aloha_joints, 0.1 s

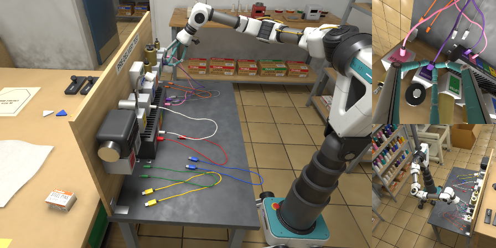R joints 63 66 -44 75 -110 72 93, 704 -512 206, 54 -3 -84, 2 100 -2, 14, tips 0 -22 199, 7 6 196, -6 7 198. Torso joints 351. Base. Camera 561 628 740, 3 -77 -64, -100 -4 1
[1.105, 1.148, -0.766, 1.304, -1.920, 1.259, 1.625, 0.08, 0.000, -0.022, 0.199, 0.007, 0.006, 0.196, -0.006, 0.007, 0.198, 0.351, 0.000, 0.000, 0.000]

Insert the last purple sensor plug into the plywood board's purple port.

[1.198, 1.080, -0.791, 1.176, -1.915, 1.431, 1.543, 0.08, 0.000, -0.022, 0.199, 0.007, 0.005, 0.196, -0.005, 0.006, 0.197, 0.351, 0.000, 0.000, 0.000]
